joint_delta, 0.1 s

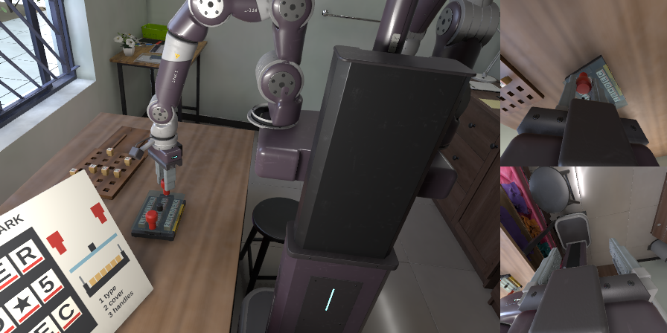R joints -5 3 8 137 0 32 5, 306 -168 279, 0 0 -100, 0 -100 0, 94. L joints 97 1 81 82 0 17 -141, 25 459 80, 0 -1 -100, -69 -73 0, 29. Torso joints 782. Base. Camera -739 223 661, 84 1 -54, 8 -99 10

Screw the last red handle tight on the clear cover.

L500502499498501501500515 B500500500
